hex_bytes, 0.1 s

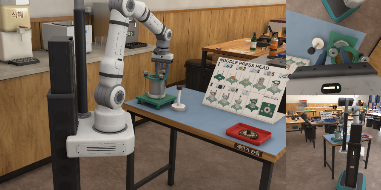R 115 463 1740, -1 100 0, -93 0 37, 44. Base. Camera 656, 1 32 95, 100 -3 0

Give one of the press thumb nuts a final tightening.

7AF8047A3801804615993800800800
